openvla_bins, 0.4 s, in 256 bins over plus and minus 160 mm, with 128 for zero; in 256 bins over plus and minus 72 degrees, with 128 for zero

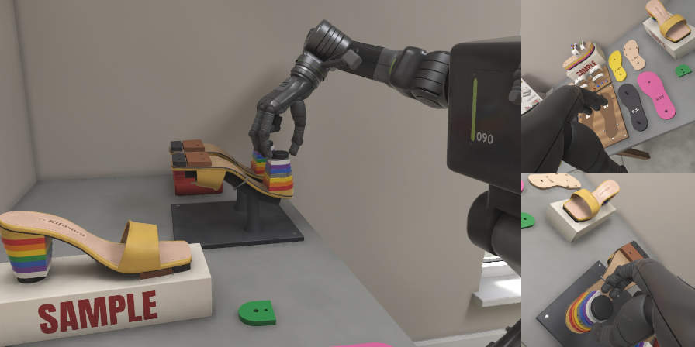R 37 -45 829, -3 97 26, -89 10 -45, 42, tips 15 18 124, 24 76 125, 7 76 126, -10 39 65, -21 39 59. L 272 -73 377, -1 96 27, 94 -8 32, 96, tips 15 12 123, 21 -106 124, 4 -106 125, -13 -107 122, -28 -104 102. Base. Camera 343, 1 -96 -27

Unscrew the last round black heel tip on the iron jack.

127 128 127 127 206 150 89 128 131 128 128 125 128 128 123 127 128 129 129 128 128 128 128 128 127 128 128 128 255 128 128 128 128 128 128 128 128 128 128 128 128 128 128 128 128 128 128
